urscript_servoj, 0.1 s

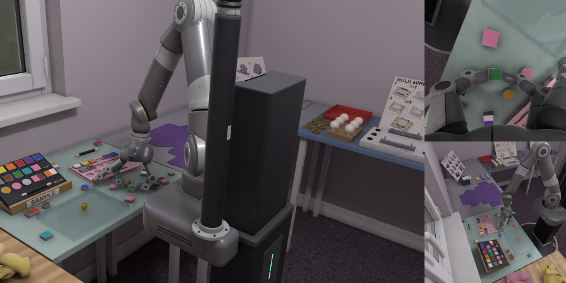R joints 41 24 23 132 -6 34 -58, 422 -79 14, -1 20 -98, 88 46 9, 27, tips 0 -26 158, 30 124 157, 0 24 161, -30 125 157. Torso joints 657. Base. Camera -504 877 756, 50 -78 -39, -83 -56 7
servoj([0.7229, 0.4248, 0.4071, 2.3115, -0.1126, 0.5903, -1.0203])
rq_move(210)
set_thumb([0.000, -0.026, 0.158])
set_index([0.030, 0.124, 0.157])
set_middle([0.000, 0.024, 0.161])
set_ring([-0.030, 0.125, 0.157])
set_torso([0.657])
set_base([0.000, 0.000, 0.0000])

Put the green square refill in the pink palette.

rq_move(227)
set_thumb([0.000, -0.021, 0.158])
set_middle([0.000, 0.018, 0.160])
